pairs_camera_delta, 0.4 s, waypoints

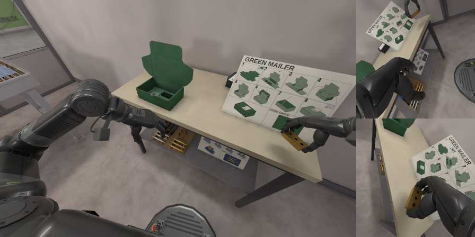R 422 77 445, 0 68 74, -29 -70 65, 67, tips 15 8 125, 21 89 126, 4 90 126, -13 83 122, -28 86 110. L -100 70 451, 2 69 72, -95 24 -20, 69, tips 15 -5 124, 21 -88 125, 4 -89 126, -12 -89 122, -27 -91 109. Base. Head 13 45. Camera 1384, -1 -68 -73

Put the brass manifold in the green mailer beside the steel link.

R: position x=+0 y=-1 z=-1 grip=-15 thumb thumb_x=+1 thumb_y=+22 thumb_z=-2 index index_x=-1 index_y=-13 index_z=+0 middle middle_x=+0 middle_y=-8 middle_z=-1 ring ring_x=+0 ring_y=+0 ring_z=+0 little little_x=+1 little_y=+0 little_z=+0 | L: position x=+0 y=+0 z=+0 grip=-1 thumb thumb_x=+0 thumb_y=+1 thumb_z=+0 index index_x=+0 index_y=+0 index_z=+0 middle middle_x=+0 middle_y=+0 middle_z=+0 ring ring_x=+0 ring_y=+0 ring_z=+0 little little_x=+0 little_y=+0 little_z=+0 | base forward=+28 left=+124 turn_left=-4.8
